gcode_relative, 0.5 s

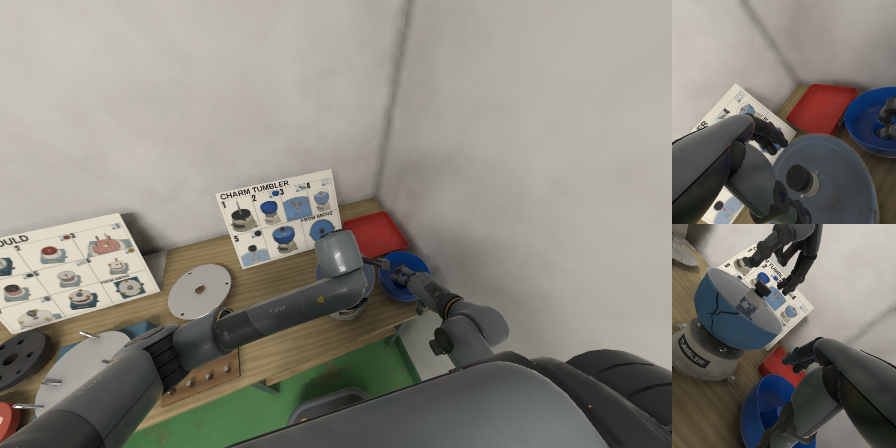R 345 -289 154, 33 -2 -94, 91 28 31, 96, tips 17 -13 122, 29 106 123, 6 107 125, -13 40 67. L 437 -125 243, -1 0 -100, -96 29 1, 79, tips 17 1 124, 28 -94 125, 6 -95 125, -13 -40 67. Base. Head -14 49. Camera 126 -19 770, 64 -16 -75, -25 -97 0

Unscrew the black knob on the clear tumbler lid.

T2 G91 G1 X-1.0 Y-1.2 Z-24.1 A0.1 B0.1 C-5.5 S49.0
T2 M100 (thumb) 0.1 -8.9 -0.3
T2 M100 (index) -0.8 8.0 0.1
T2 M100 (middle) 0.0 8.6 0.1
